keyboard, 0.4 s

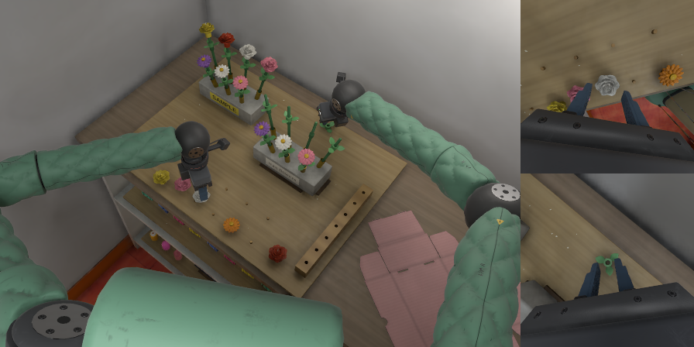R 213 1156 984, -9 91 39, 97 0 23, 27. L -163 1142 732, 0 100 0, 36 0 -93, 54. Base. Camera 2017, 0 83 56, 100 0 0

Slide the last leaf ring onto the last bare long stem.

R> f23 e2
